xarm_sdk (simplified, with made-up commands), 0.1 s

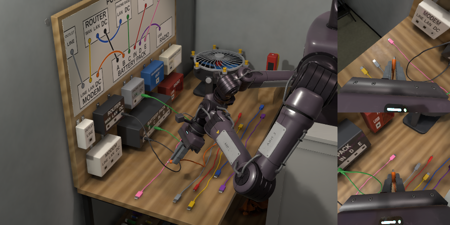R 497 -184 118, 41 -40 -82, -69 -72 0, 10. L 497 177 118, 44 37 -82, 65 -76 1, 10. Base. Camera -55 1396 1085, 37 -78 -50, -91 -42 -1
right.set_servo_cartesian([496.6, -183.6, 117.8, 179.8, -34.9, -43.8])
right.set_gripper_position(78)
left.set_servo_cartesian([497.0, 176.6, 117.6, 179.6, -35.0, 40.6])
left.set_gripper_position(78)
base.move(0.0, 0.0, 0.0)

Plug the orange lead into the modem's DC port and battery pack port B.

right.set_servo_cartesian([510.9, -144.2, 120.0, 180.1, -35.2, -35.0])
right.set_gripper_position(0)
left.set_servo_cartesian([510.5, 181.5, 118.8, 179.7, -34.9, 32.5])
left.set_gripper_position(2)
